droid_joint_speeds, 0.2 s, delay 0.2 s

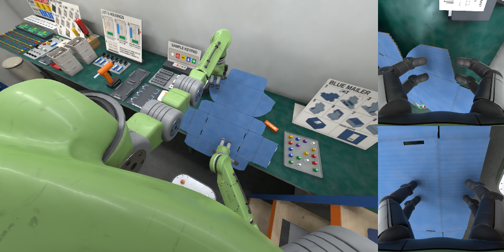R joints -45 -45 47 94 130 83 24, 390 -38 15, 58 0 -82, -82 0 -58, 93, tips 18 -54 147, 18 55 146, -18 57 146, -18 -54 146. L joints -1 58 10 35 52 -125 -134, 712 151 183, 5 -14 -99, 100 -1 5, 48, tips 18 32 131, 18 -32 131, -18 -32 131, -18 36 131. Torso joints 729. Base. Camera 91 30 757, 42 22 -88, 46 -89 0

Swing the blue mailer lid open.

[0.27, 0.11, 0.21, -0.16, 0.28, 0.43, -0.60, 0.26, 0.000, 0.000, 0.000, 0.000, 0.000, 0.000, 0.000, -0.007, 0.001, 0.000, 0.000, 0.000, 0.00, -0.09, 0.03, 0.08, 0.02, -0.01, -0.01, 0.62, 0.000, 0.000, 0.000, 0.000, 0.000, 0.000, 0.000, 0.000, 0.000, 0.000, -0.011, -0.003, 0.000, 0.000, 0.000, 0.00]
